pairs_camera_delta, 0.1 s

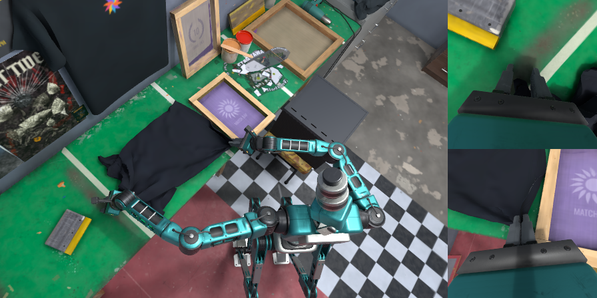R 43 -32 1403, -77 -4 64, 40 -82 42, 6. L -513 245 1244, -66 24 71, 12 -90 42, 38. Camera 1319, 14 -40 -91

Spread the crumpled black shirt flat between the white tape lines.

R: position x=+0 y=+0 z=+0 grip=-1 | L: position x=+6 y=-10 z=-22
